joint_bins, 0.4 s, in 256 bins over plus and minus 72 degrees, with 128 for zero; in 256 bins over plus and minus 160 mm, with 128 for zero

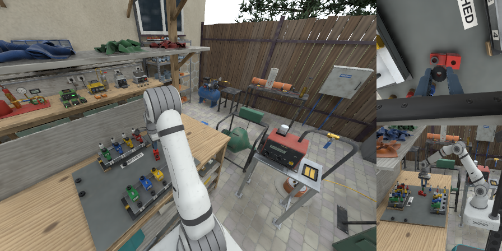R joints 10 33 97 4 50 -97, 609 -83 129, 0 6 -100, 100 -9 -1, 26. Torso joints 540. Base. Camera -6 98 728, 65 -49 -58, -60 -80 0

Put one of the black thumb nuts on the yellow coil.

125 111 152 129 131 71 40 128 128 128 128
